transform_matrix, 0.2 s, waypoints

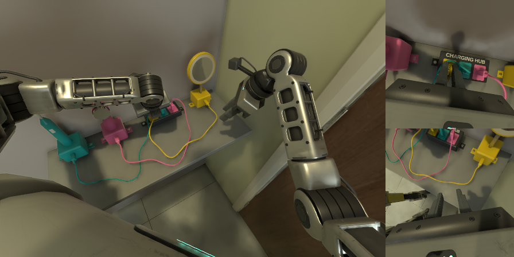R 480 54 134, 0 48 -87, 100 0 0, 32. L 458 323 58, 32 37 -87, 75 -66 0, 10. Base. Camera 111 26 513, 57 21 -79, 35 -94 0
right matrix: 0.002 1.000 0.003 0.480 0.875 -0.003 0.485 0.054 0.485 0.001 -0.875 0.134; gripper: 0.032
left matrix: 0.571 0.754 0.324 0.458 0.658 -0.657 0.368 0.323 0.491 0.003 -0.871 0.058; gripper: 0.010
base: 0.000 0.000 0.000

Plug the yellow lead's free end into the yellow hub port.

right matrix: 0.002 1.000 0.003 0.480 0.874 -0.003 0.485 0.053 0.485 0.002 -0.874 0.133
left matrix: 0.570 0.754 0.326 0.458 0.660 -0.657 0.366 0.322 0.490 0.006 -0.872 0.062; gripper: 0.027
base: 0.000 0.000 0.001
